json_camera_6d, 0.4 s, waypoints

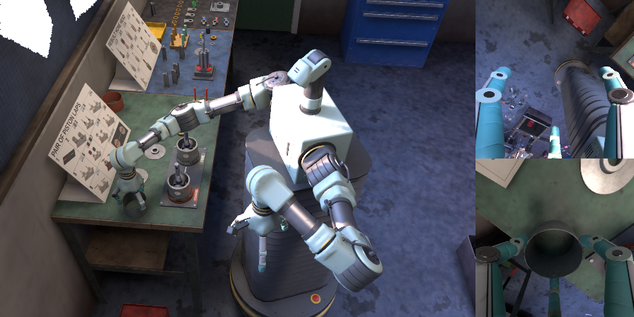R -397 159 1657, -2 68 73, 98 -12 14, 89, tips 0 -54 147, 45 25 147, -45 25 147. L 61 221 1167, -2 68 73, -88 -36 31, 142, tips 0 82 147, 71 -41 147, -71 -41 147. Base. Camera 1390, 2 -68 -73
{"right": {"position": [-0.397, 0.159, 1.657], "rotation": [-0.182, -0.722, 0.667, 0.983, -0.123, 0.135], "gripper": 0.089, "thumb": [0.000, -0.054, 0.147], "index": [0.045, 0.025, 0.147], "middle": [-0.045, 0.025, 0.147]}, "left": {"position": [0.061, 0.221, 1.167], "rotation": [-0.479, 0.639, -0.602, -0.878, -0.363, 0.313], "gripper": 0.142, "thumb": [0.000, 0.082, 0.147], "index": [0.071, -0.041, 0.147], "middle": [-0.071, -0.041, 0.147]}, "base": [0.000, 0.000, 0.000]}

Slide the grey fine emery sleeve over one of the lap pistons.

{"right": {"position": [-0.390, 0.120, 1.629], "rotation": [-0.139, -0.728, 0.671, 0.990, -0.092, 0.106], "gripper": 0.074, "thumb": [0.000, -0.041, 0.146], "index": [0.028, 0.016, 0.145], "middle": [-0.028, 0.015, 0.145]}, "left": {"position": [0.061, 0.221, 1.167], "rotation": [-0.479, 0.639, -0.602, -0.878, -0.362, 0.314], "gripper": 0.142, "thumb": [0.000, 0.082, 0.147], "index": [0.071, -0.041, 0.147], "middle": [-0.071, -0.041, 0.147]}, "base": [0.000, 0.000, 0.000]}
